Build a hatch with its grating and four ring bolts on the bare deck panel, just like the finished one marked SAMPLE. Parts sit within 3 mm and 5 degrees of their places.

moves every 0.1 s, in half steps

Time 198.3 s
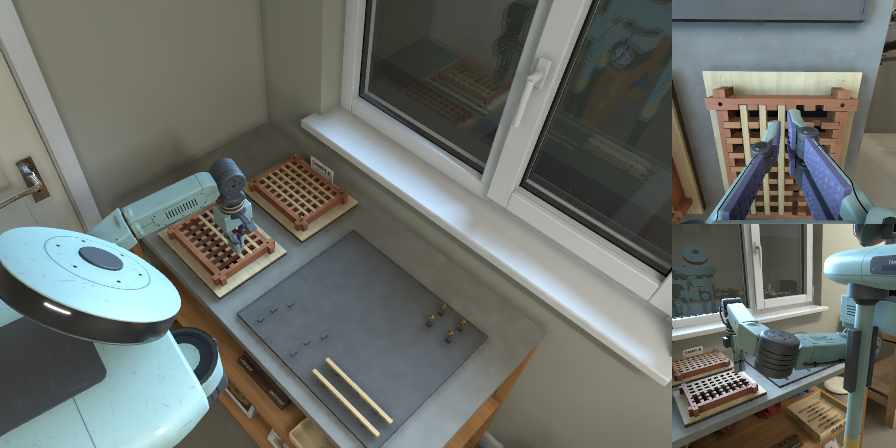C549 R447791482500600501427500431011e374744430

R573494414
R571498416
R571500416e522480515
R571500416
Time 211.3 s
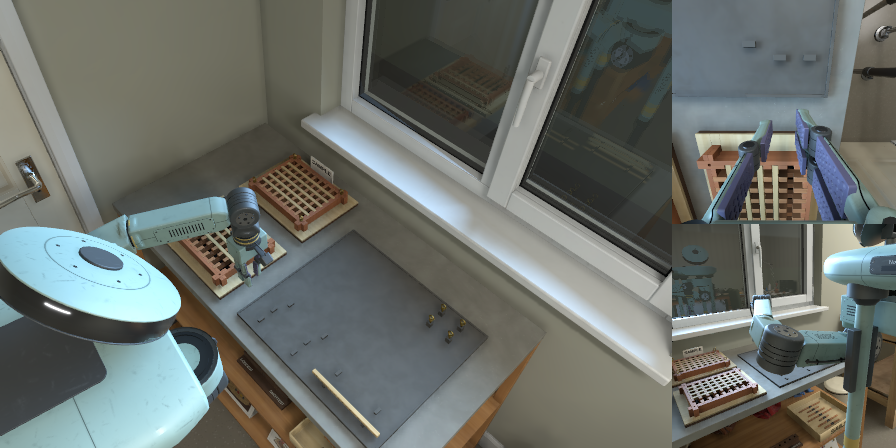C549 R459791456499600501427500432026e373741429

R570502412
R568500413
R570500412
R570500412
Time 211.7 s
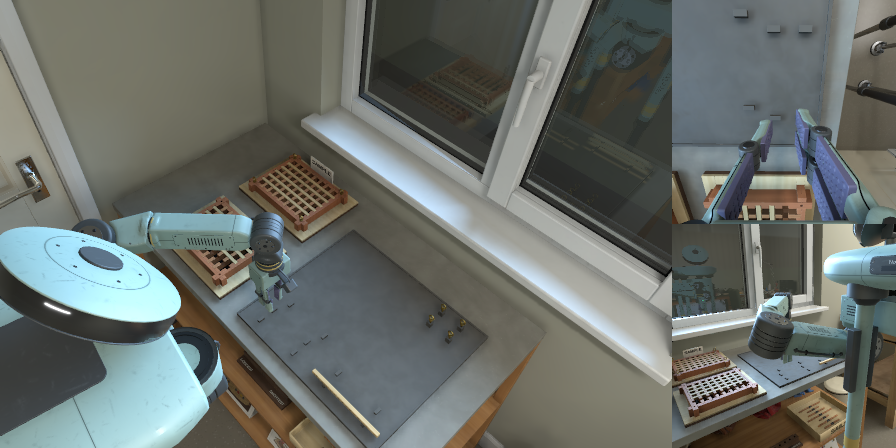C549 R473791438499600501427500432026e383735436

R571500413
R571500413
R571500413e599490550
R570500412e609500551
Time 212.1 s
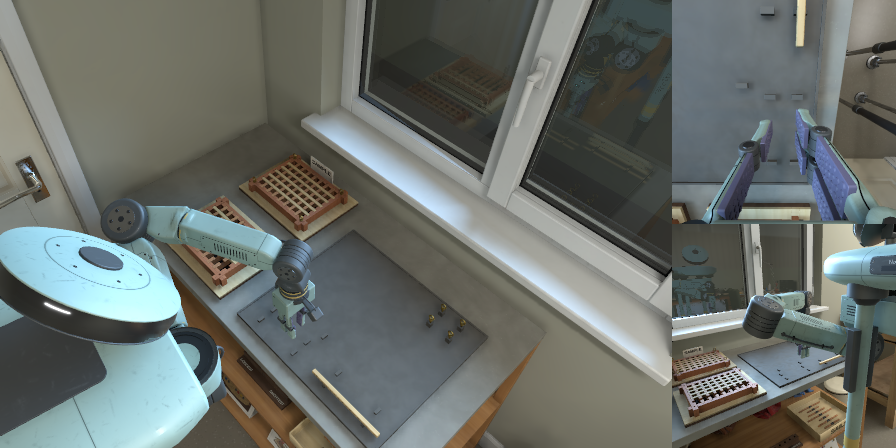C549 R486791422499600501427500432026e402729445

R570500412e622512549
R570500412e628498533
R571500413e634502525
R571500413e640504514
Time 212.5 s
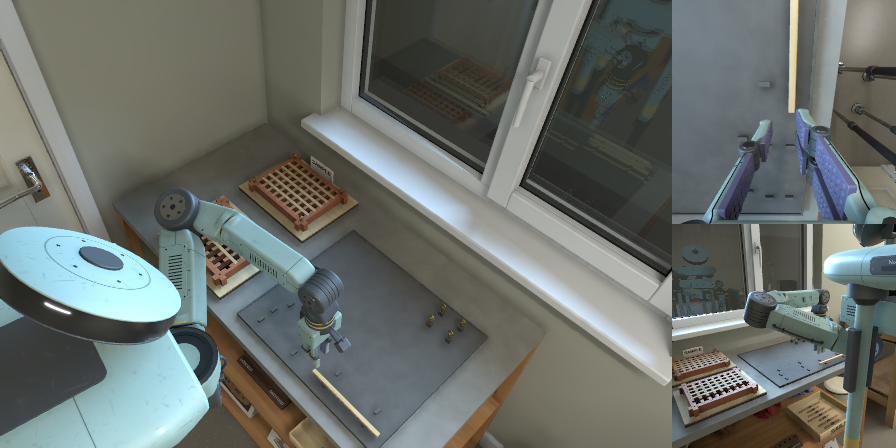C549 R500791403499600501427500432026e429729453

R571504413e645518507
R570508412e643520495
R568514413e634512481
R556526429e604502474
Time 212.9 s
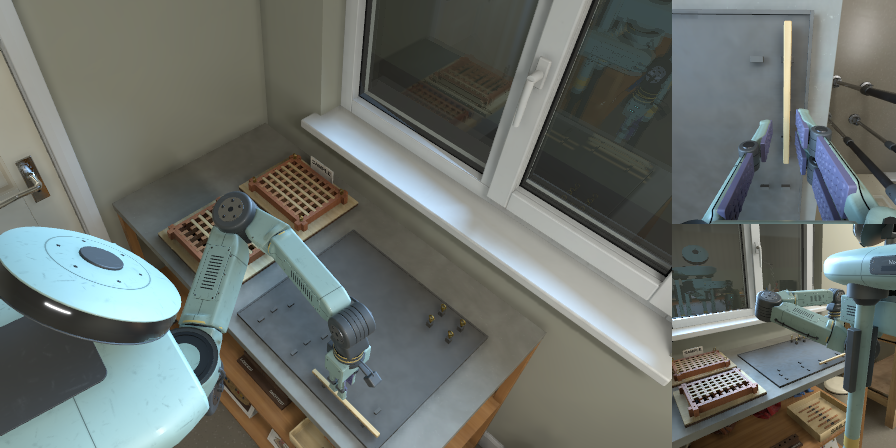C549 R517792383499600500427500431026e459731451

R544534445
R525532471
R511524488
hold
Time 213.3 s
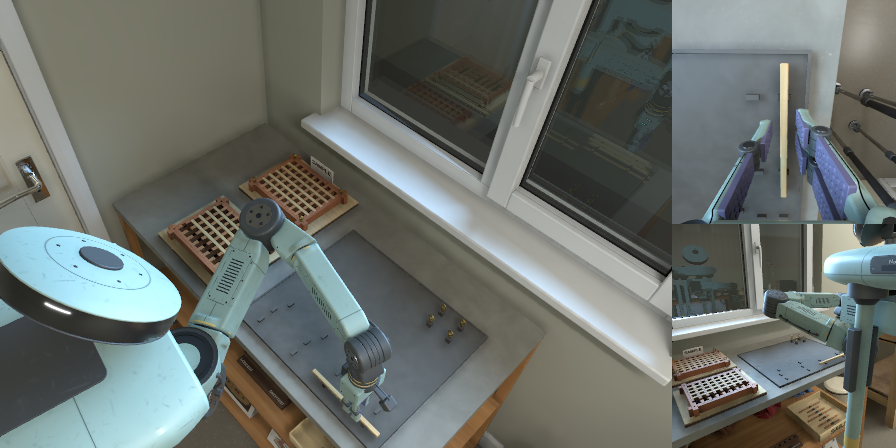C549 R523799375499600500427500431026e470732448

R500504500
hold
hold
R501508501
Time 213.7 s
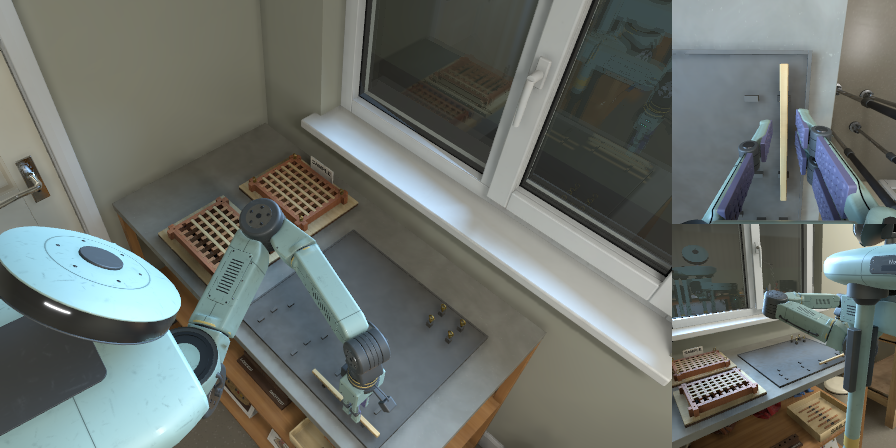C549 R523799375500600500427500432026e470732448

R500516500
R499524501
R499528501
R500524500
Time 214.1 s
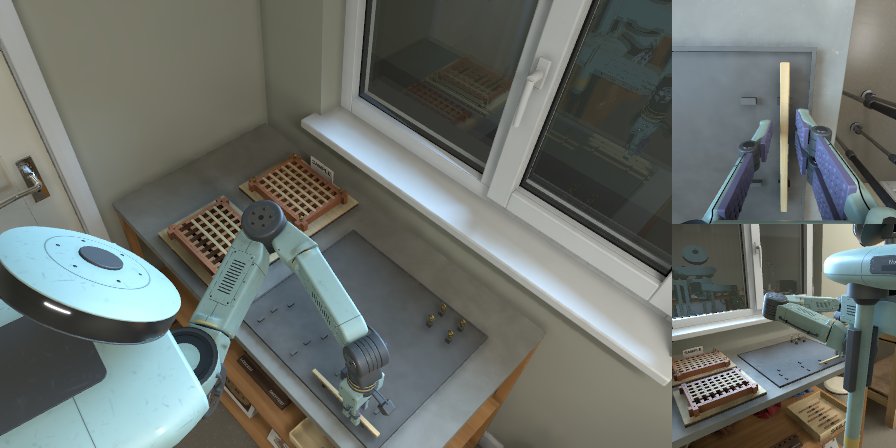C549 R523804375500600500427500431026e471734449

R500516500
hold
hold
R500500500500500500474
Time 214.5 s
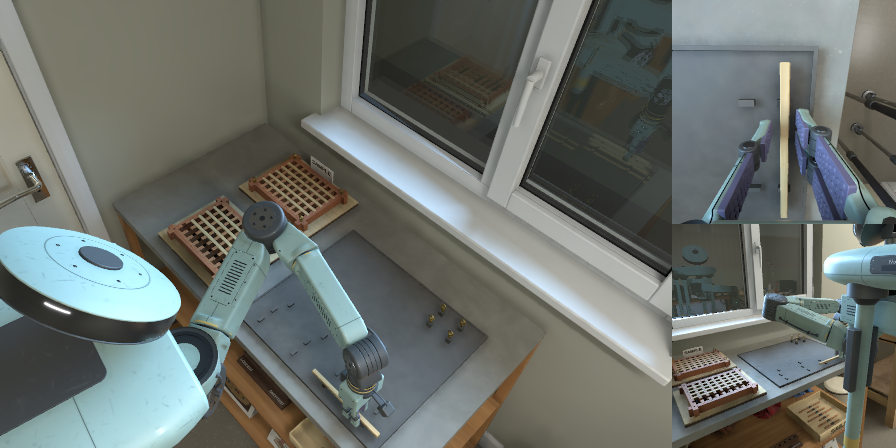C549 R523806375500600500427500432026e471735449

hold
hold
hold
hold
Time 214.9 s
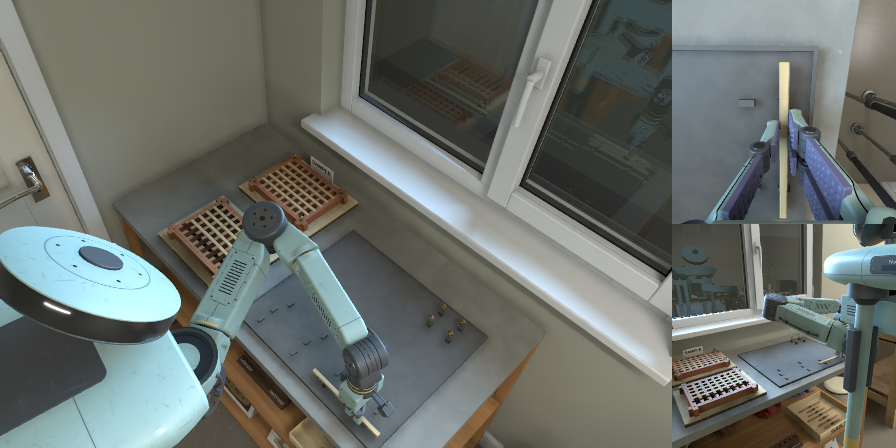C549 R523806375500600500427500432010e471735449

hold
R500498500
R500484500
R497468503
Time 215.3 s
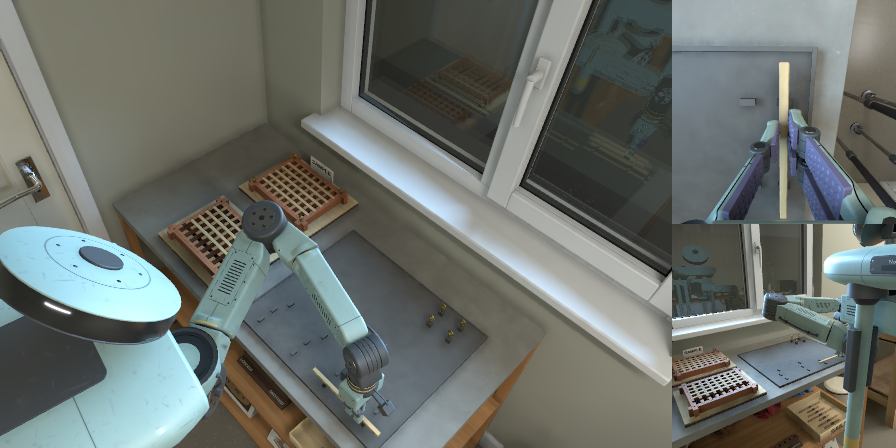C549 R523803375500600500427500432009e471735449

R486448515
R473436532
R453446555
R438464571
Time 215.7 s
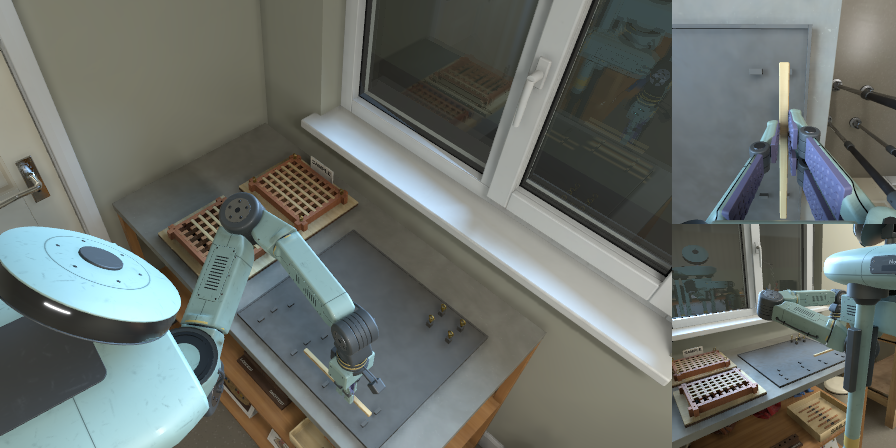C549 R517793382501600500427500432009e459731451

R430482580
R429494581
R426500584
R426500584
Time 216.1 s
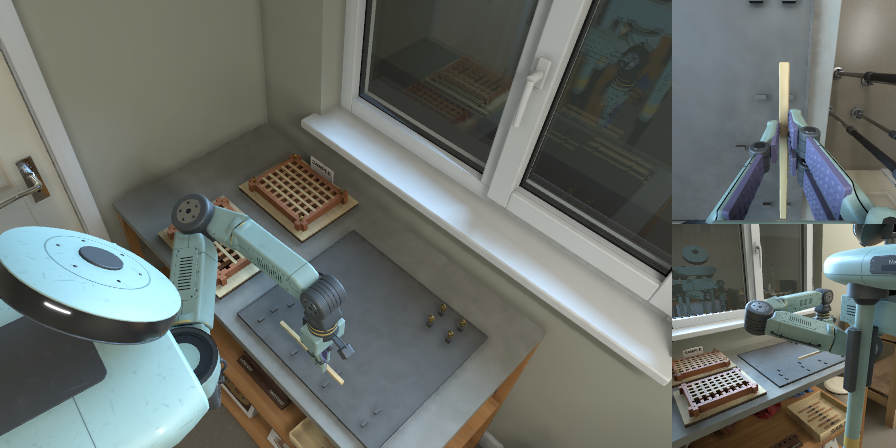C549 R502790399501600500427500432009e432737456

R427500583
R426500584503500503500
R427502583e376510462
R426502587e375498448
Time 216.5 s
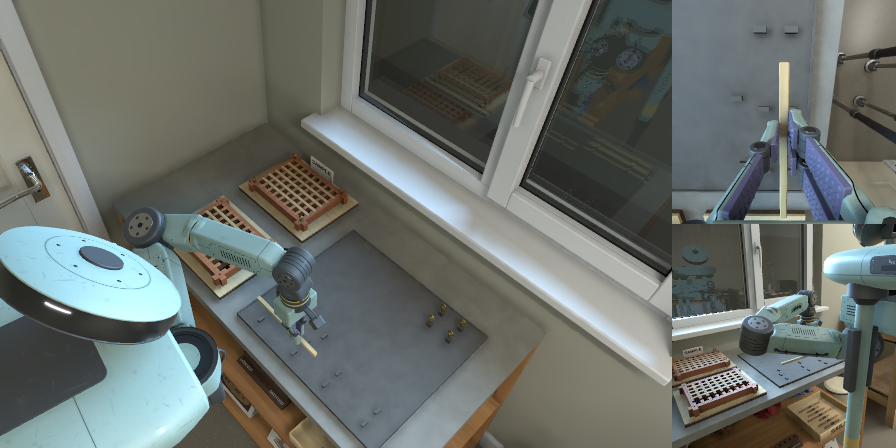C549 R485791418500600500427500432009e405744451

R427500586e385488438
R427500586e398502439
R426500584e412496436
R427500583e425490437
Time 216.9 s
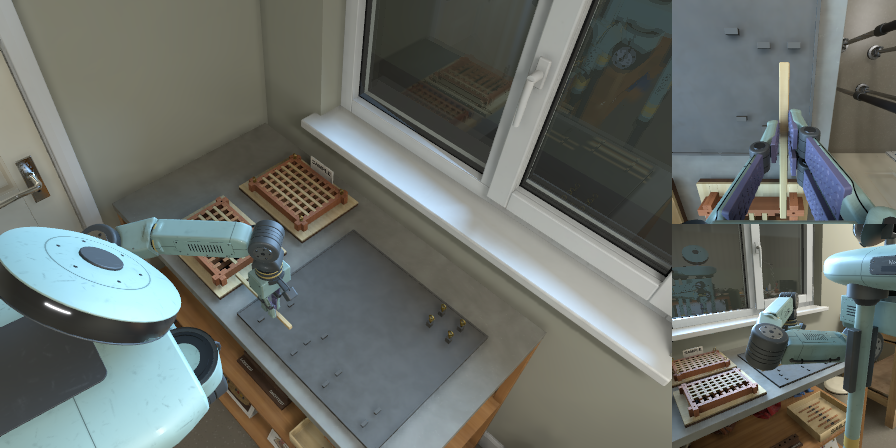C549 R470791436500600500427500432009e383744439

R429500581e439500445
R426500584e448494445
R429500584e458484449
R429500584503500503500
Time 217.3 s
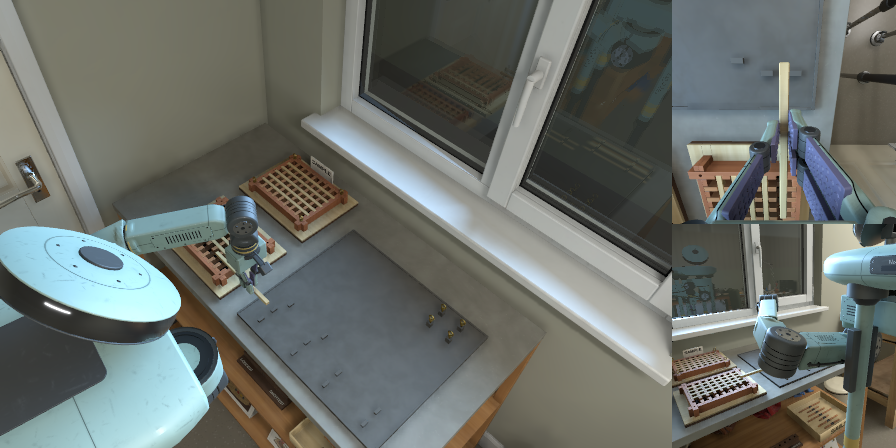C549 R455790454500600500427500432009e371742427

R426500584
R429502581
R429502584
R432504581e491488483
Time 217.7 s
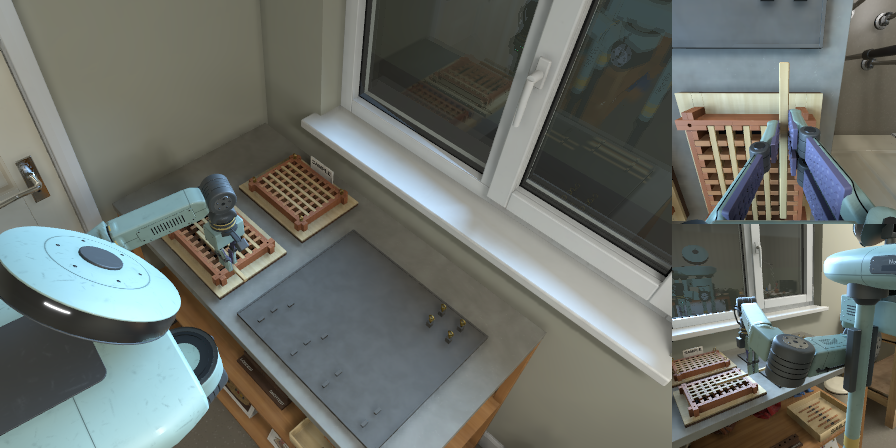C549 R440791471499600500427500432009e366745422

R432510581e495474485
R438514571
R455522554
R475526532
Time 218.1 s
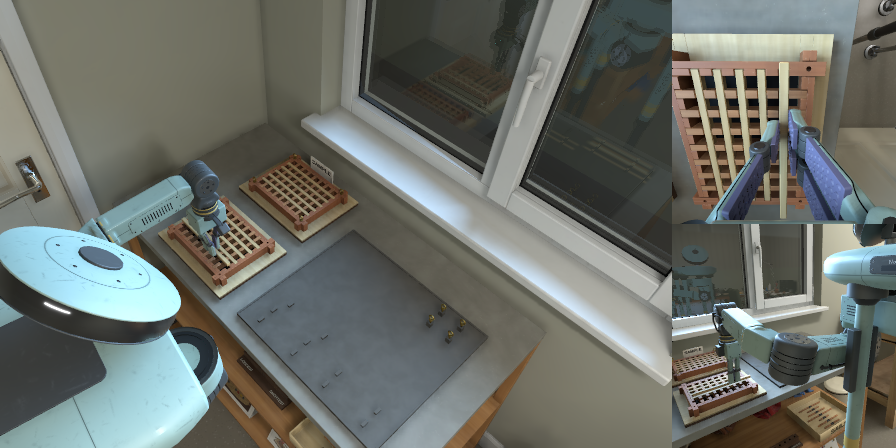C549 R428794484499600501427500432009e365744420

R492522514
R500512503
hold
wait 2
R500502500
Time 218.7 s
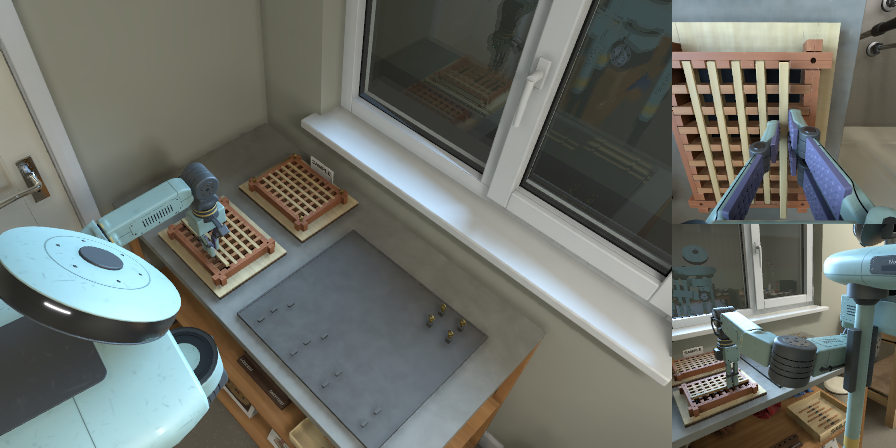C549 R427797485499600501427500432009e365745421

R499506499
R499510499
R500510500
R501508499
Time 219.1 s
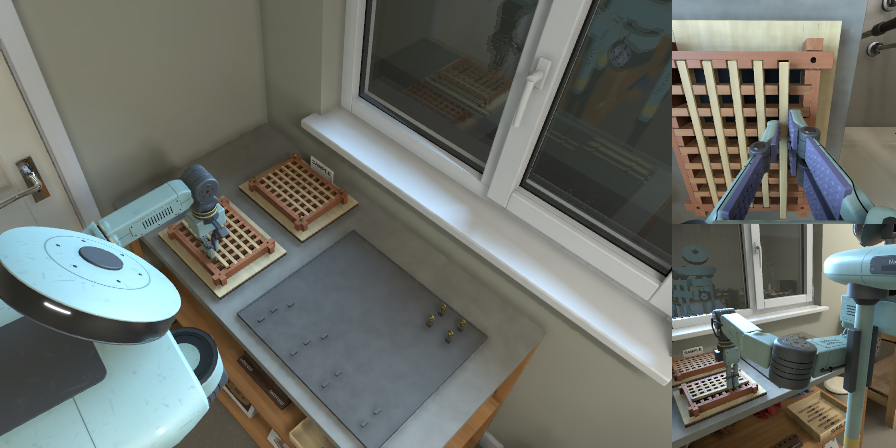C549 R427798485499600501427500432009e365746420

R503504497
R501502499
R501502499499500499500
R500504500497500497500
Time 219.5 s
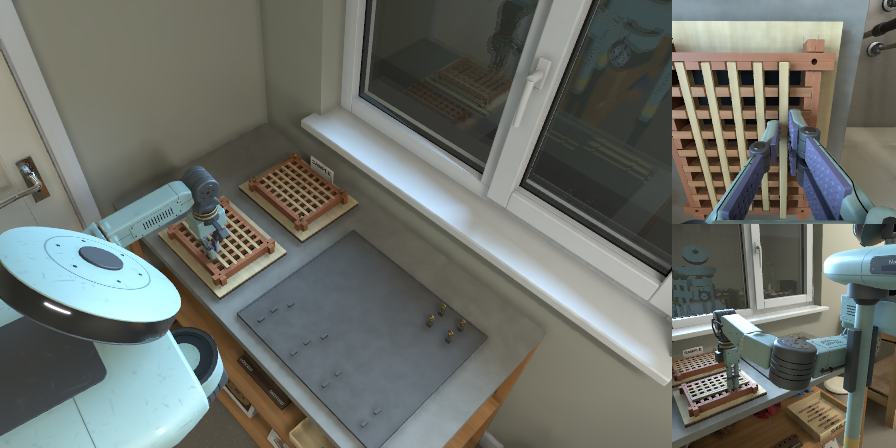C549 R428799485499600501427500432009e365746420

hold
R499502501
hold
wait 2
R500500500500500500510
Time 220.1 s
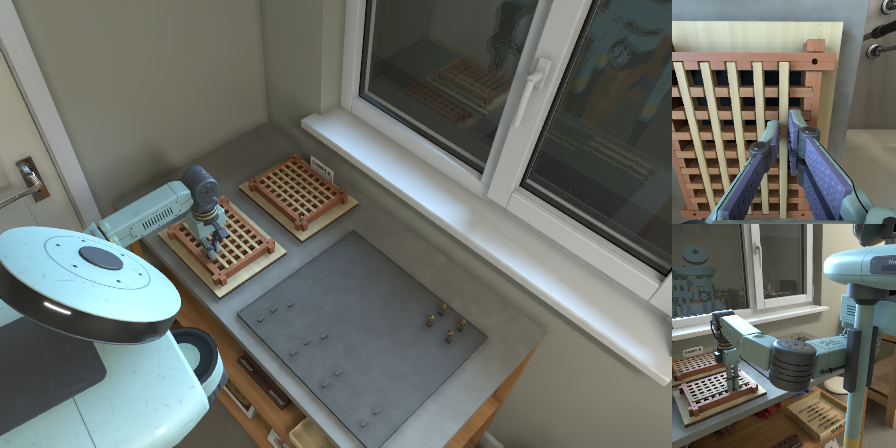C549 R427800485500600500427500432009e365747421

R500500500500500500507
hold
hold
R500498500
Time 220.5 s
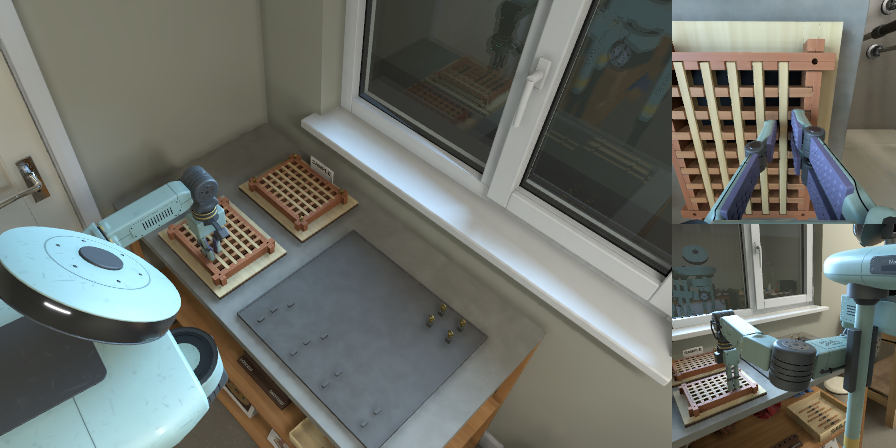C549 R427800485500600500427500432016e365747421

R500492500
R500490500
R500494500
R500498500
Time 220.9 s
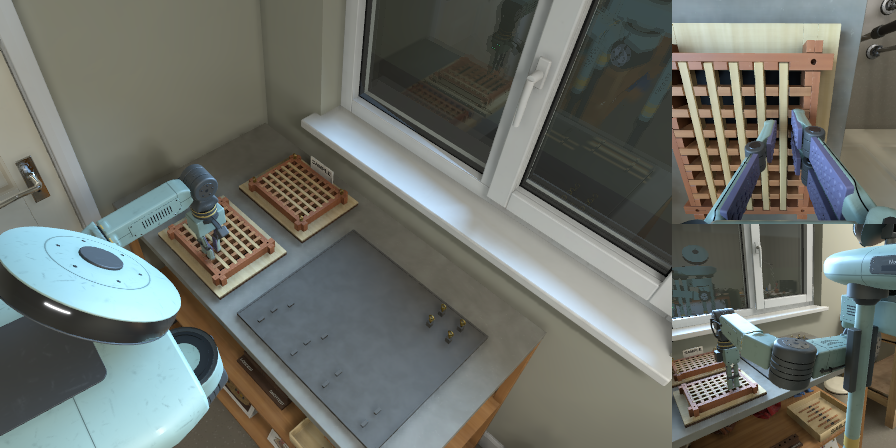C549 R427798485500600500427500432017e365746421

R500498500500500500490
hold
R500500500
hold
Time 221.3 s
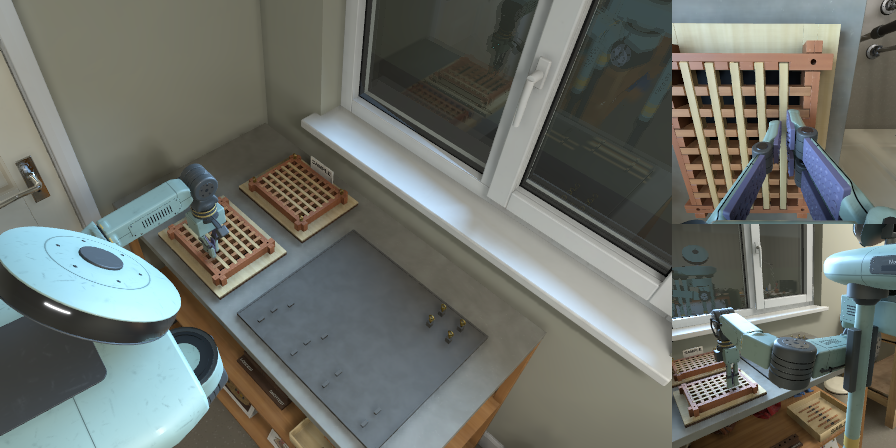C549 R427798485500600500427500432003e365746421

R500502500
R500506500
R500510500
R500512500
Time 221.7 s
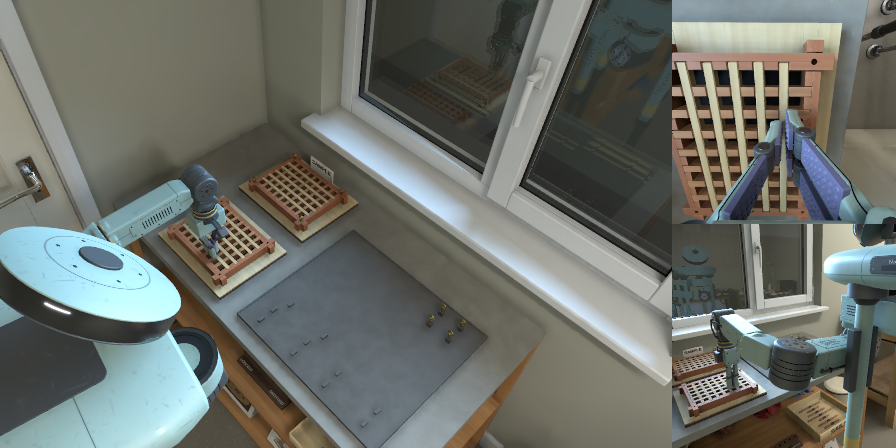C549 R427799485500600500427500432003e365747421

R500510500
R500506500
hold
hold
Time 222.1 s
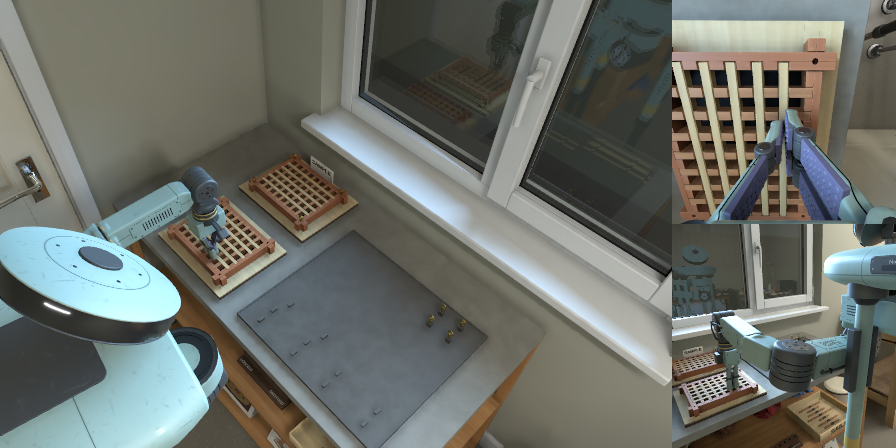C549 R427800485500600500427500432002e365747421

R503486500
R511468497500500500514
R535450489
R563446477
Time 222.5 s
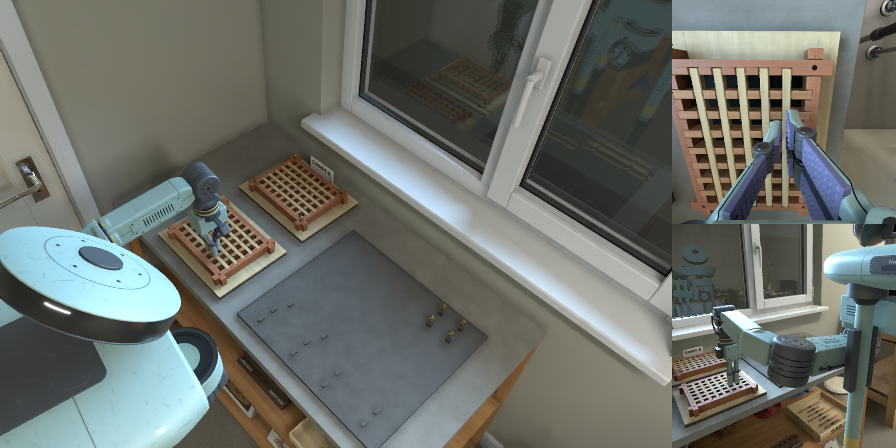C549 R429796485500600500427500432004e366744422

R588458471
R601478466
R609492463
R611498462
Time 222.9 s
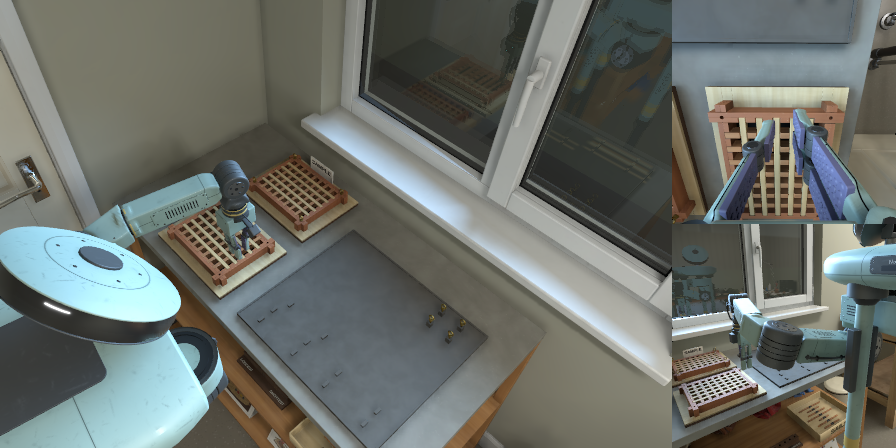C549 R448788478500600500427500432020e375739430

R606500463
R609500463499502499500
R608500464
R608500464
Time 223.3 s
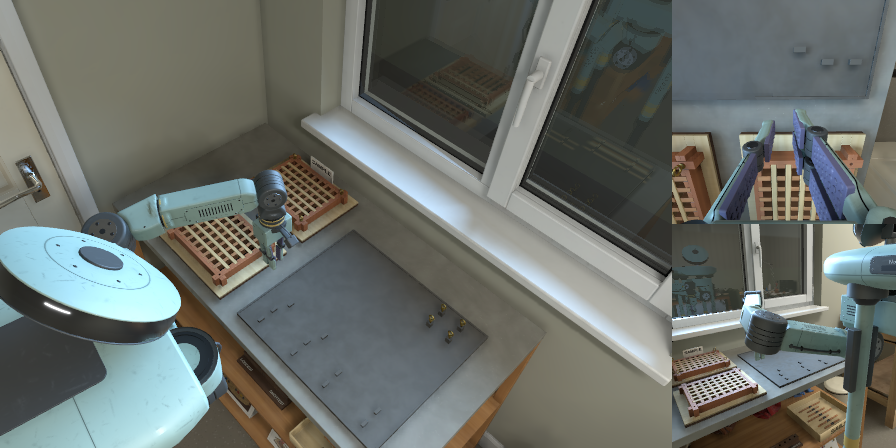C549 R474788469499600500427499432020e389735441

R609500463501502499500
R611500462
R609500463
R609500463
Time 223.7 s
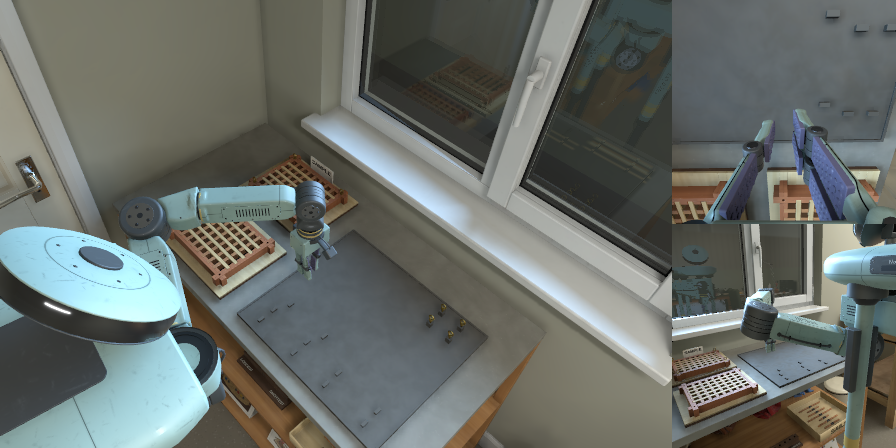C549 R497788461499600500426500433020e408732449

R609500463
R609500463
R609498463500502497500
R609498463
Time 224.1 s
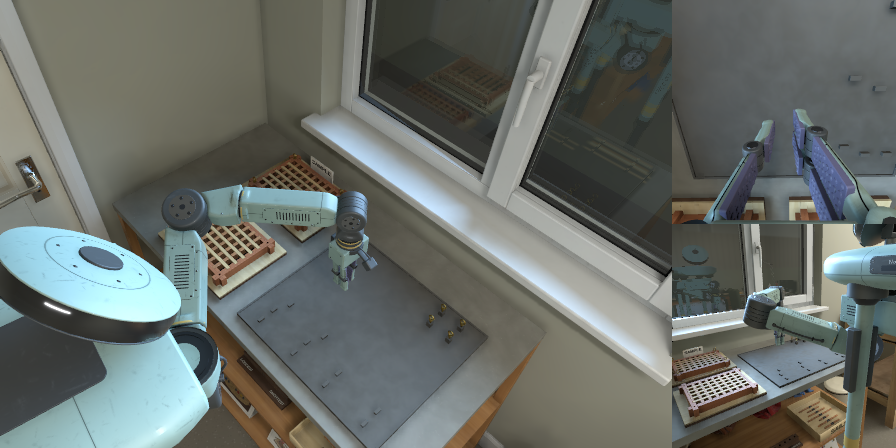C549 R520788453500600500426500433020e430731454

R609500463
R609500463
R609500463501502499500
R609500463
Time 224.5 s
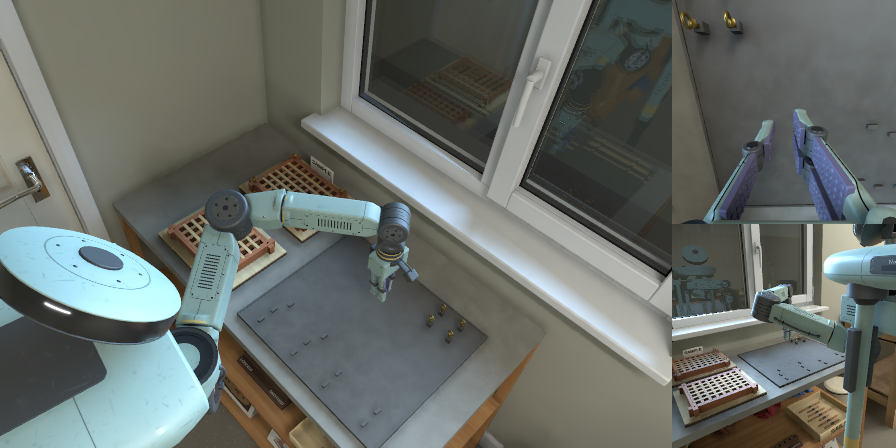C549 R543788445500600500425500434020e453731453

R608504464
R607504466
R595508469
R580512474
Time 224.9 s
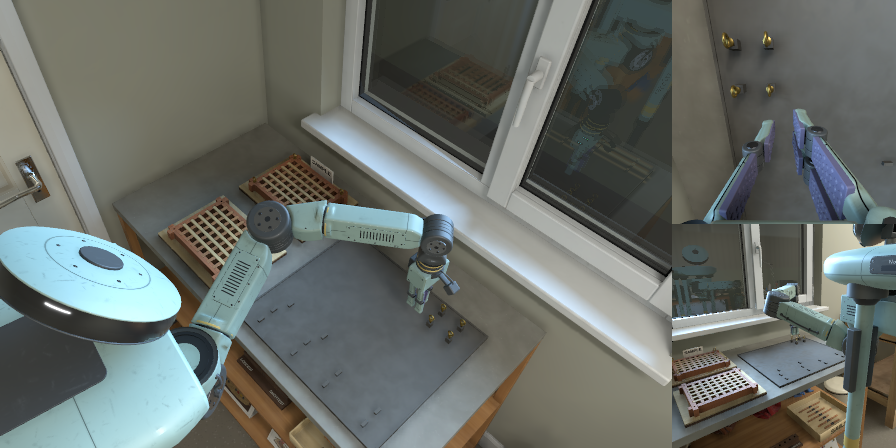C549 R563789439500600500425500434020e475733446

R550514484
R525514494
R506510500
hold
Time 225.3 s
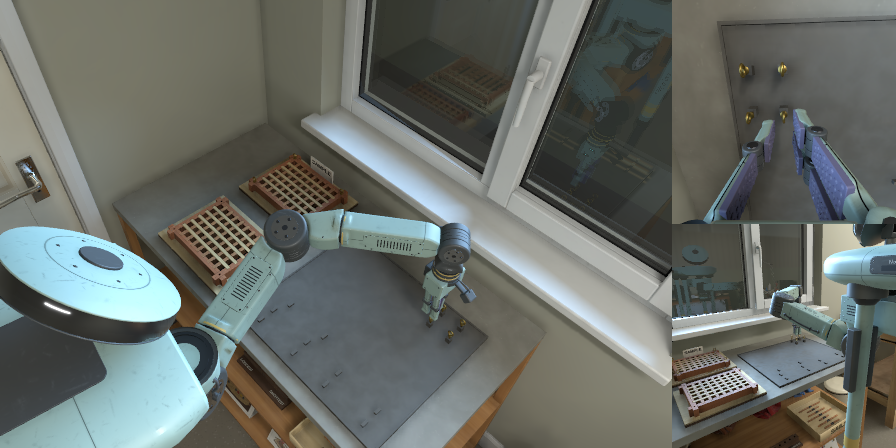C549 R572792435500600500425500434020e482735443

hold
hold
R501510501
R501522501500498500500
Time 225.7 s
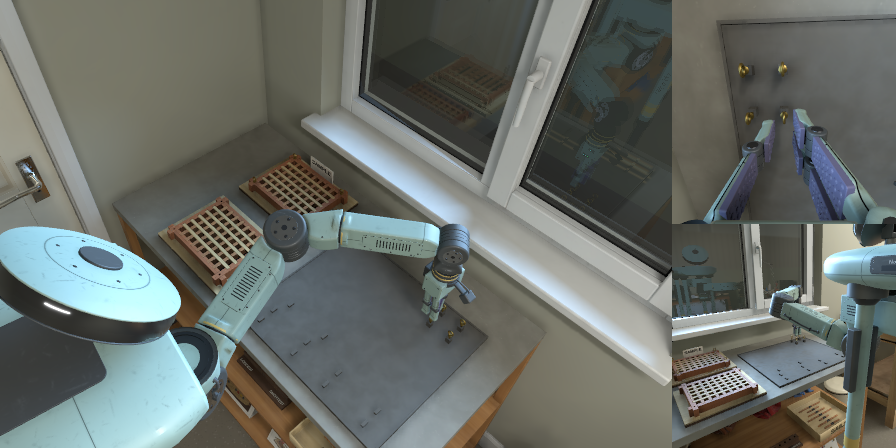C549 R572792436501600500425501434020e482736443

R500534500499496501500
R500538500500496500500
R500530500500496500500
R499520501
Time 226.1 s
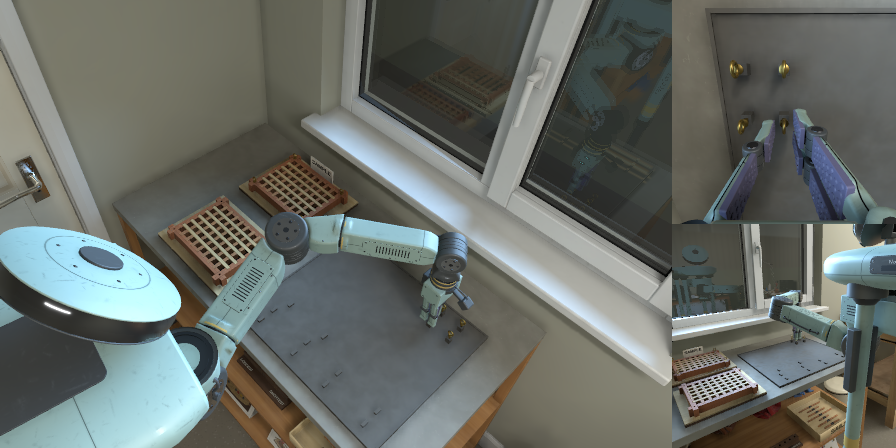C549 R572800436500600500427500432020e482739444

R500508500
hold
hold
R500500500500500500480
hold
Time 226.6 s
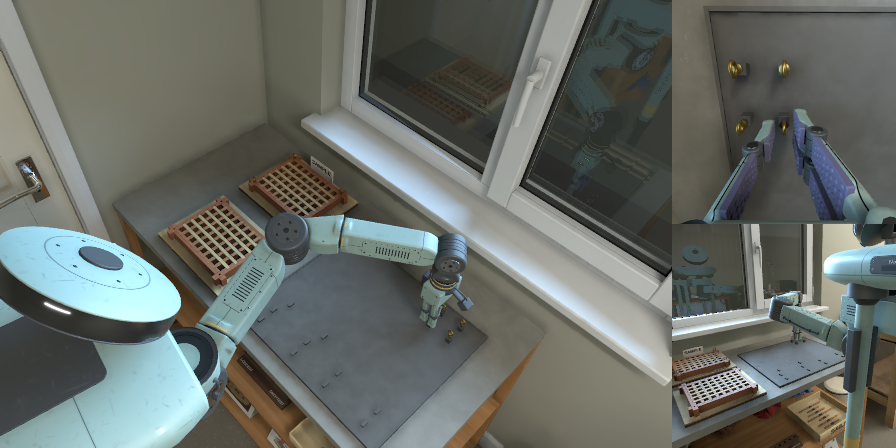C549 R572800436500600500427500432019e482739444

hold
hold
hold
hold
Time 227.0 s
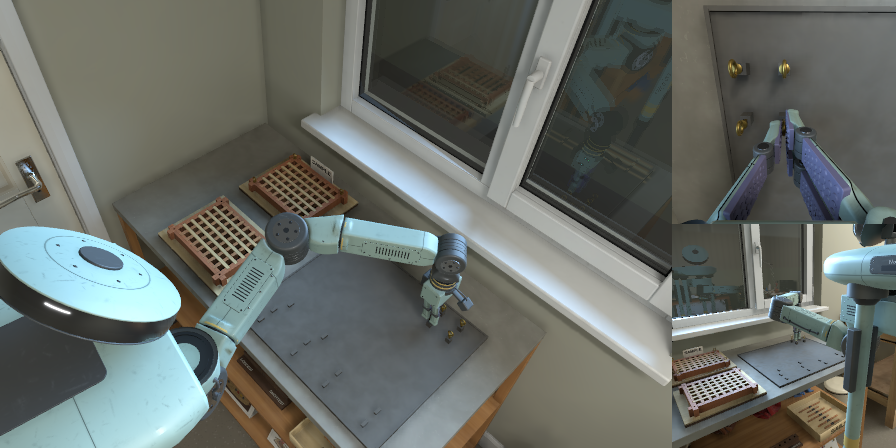C549 R572801436500600500427500432004e482739444

hold
hold
R500490500
R500476500
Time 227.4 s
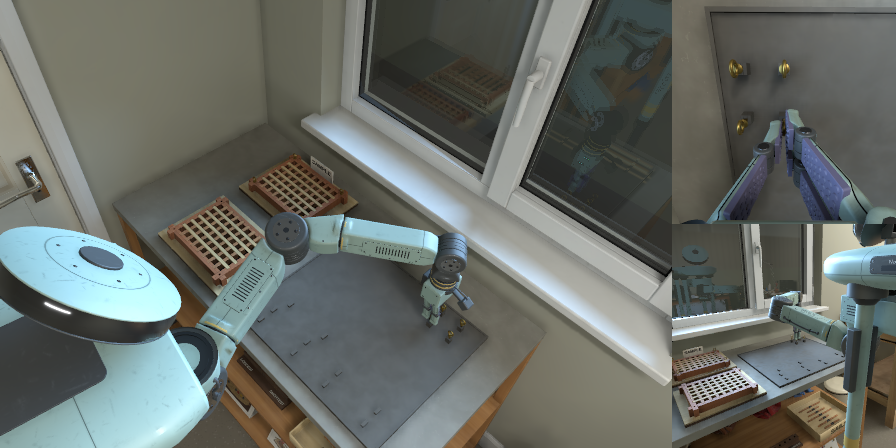C549 R572799436500600500427500432003e482739444

R493452504
R482430513
R460430528
R432446546
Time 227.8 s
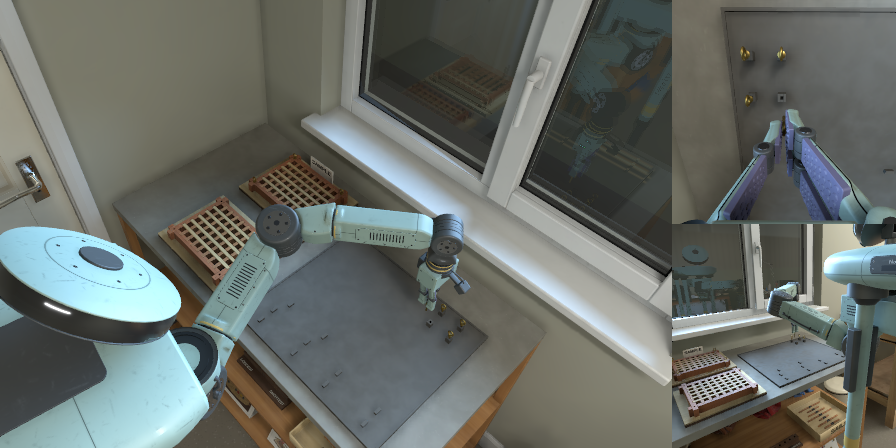C549 R566786440500600500427501432003e478733445

R413470560
R407488563
R403496565
R404500564
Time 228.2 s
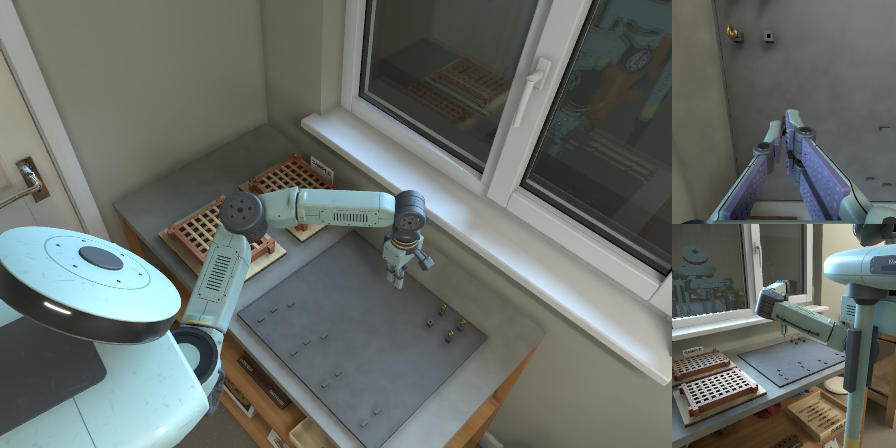C549 R547783453501600500427501432003e458730451

R407500563e410494514
R404502566
R404500566
R404500566
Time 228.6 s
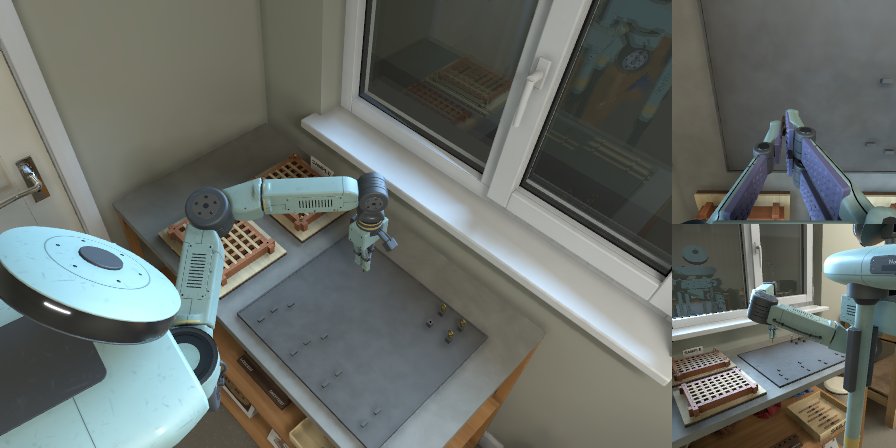C549 R527783467500600500427500432003e440730454

R403500565
R404502564
R403502565
R404500566
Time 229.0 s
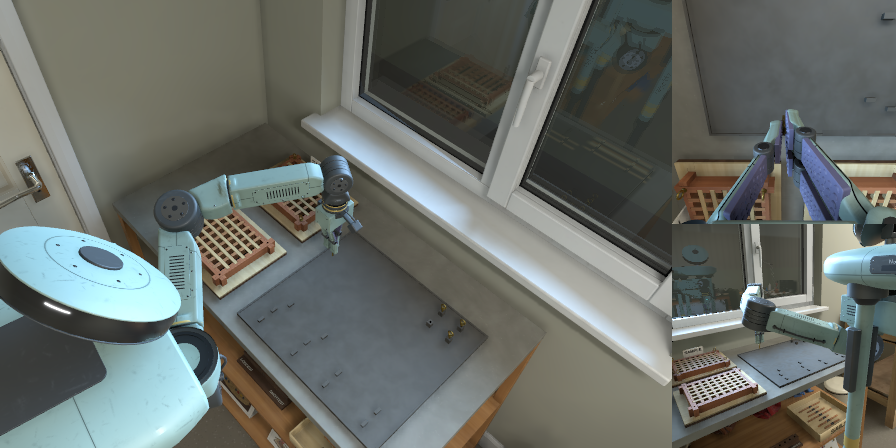C549 R506784480500600500427500432003e423732453

R404498566
R404500566
R407500563
R404500564
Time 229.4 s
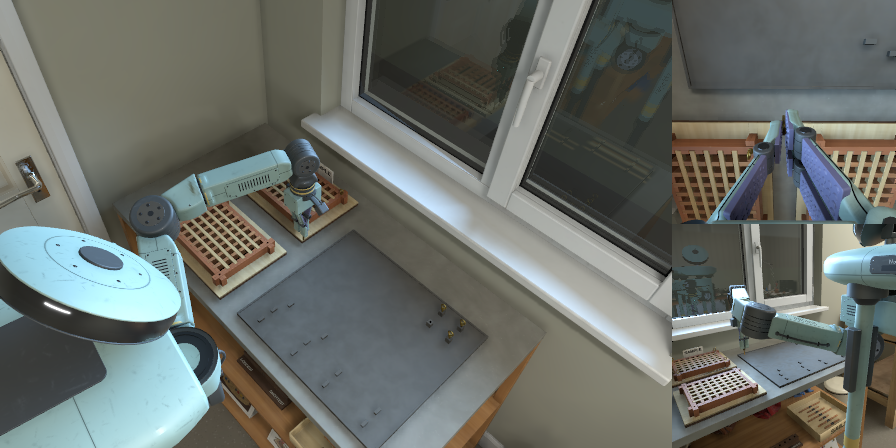C549 R486784494500600500427500432003e410734450

R403500565
R404500566
R404500566
R407500563
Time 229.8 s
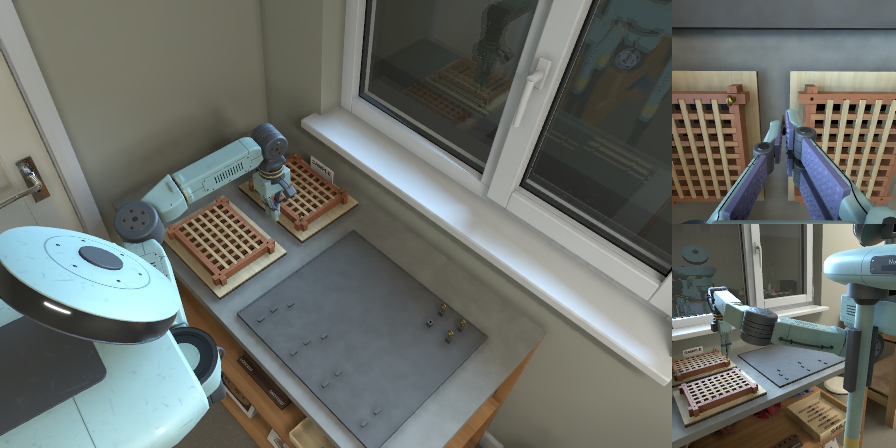C549 R469783506500600500427500432003e401736448

R404502564
R406500565
R406502565
R407502563
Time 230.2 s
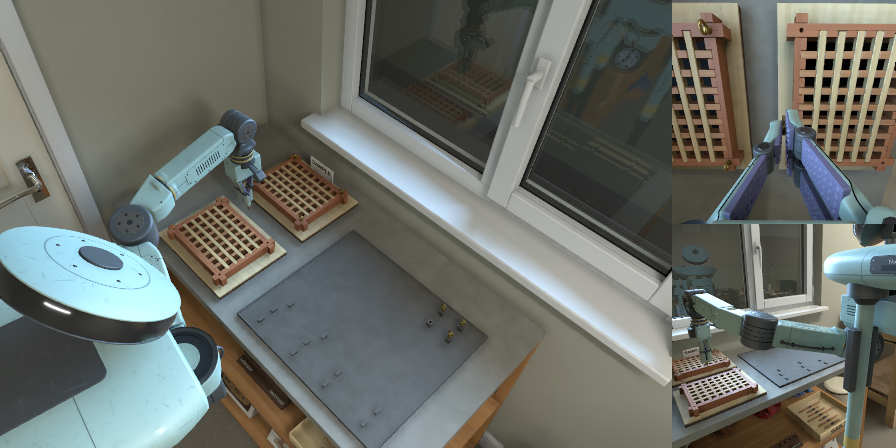C549 R446784522501600499427500432003e398738447

R407506563
R411512562
R429520549
R450526535
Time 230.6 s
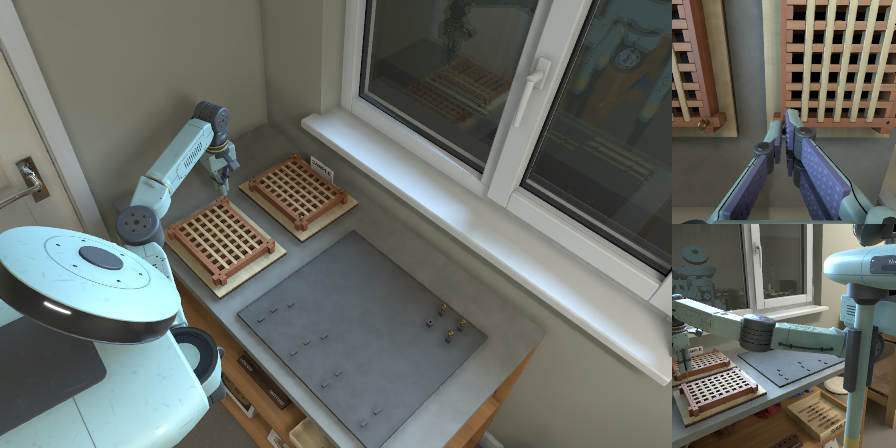C549 R430786532501600499427500431003e400741449

R475524521
R492518509
R499510501
hold
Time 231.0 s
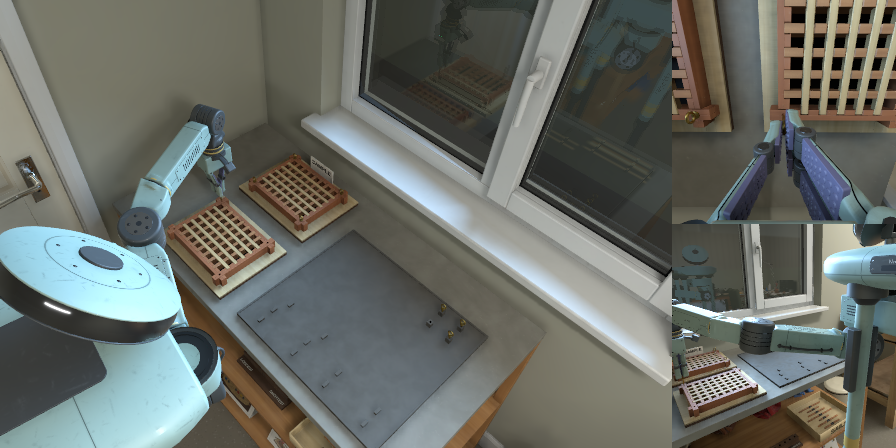C549 R427790535500600500427500432003e401743449

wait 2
R501500501
R500504503499500499500
R499508501
R499510501
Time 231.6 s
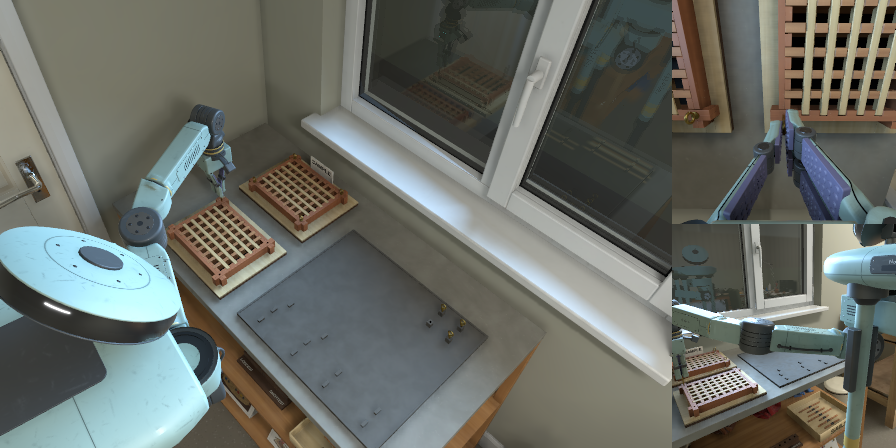C549 R427791535501600499427500432003e401743450

R499508501
R500508500
R500510500
R500512500
